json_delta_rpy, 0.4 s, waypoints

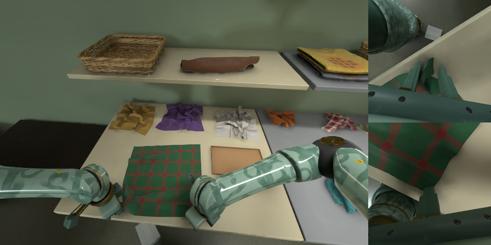R 255 -39 833, 0 0 -100, 71 -70 0, 0. L 254 257 836, 0 -1 -100, 71 71 0, 34. Base. Head 6 46. Camera 136 8 1406, 69 7 -72, 10 -100 0

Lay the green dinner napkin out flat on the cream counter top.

{"right": {"position": {"x": -0.1, "y": -0.7, "z": -1.3}, "rotation": {"roll": -0.1, "pitch": 0.1, "yaw": -0.2}}, "left": {"position": {"x": 6.2, "y": 4.2, "z": 37.5}, "rotation": {"roll": 0.4, "pitch": 0.0, "yaw": -4.0}}}
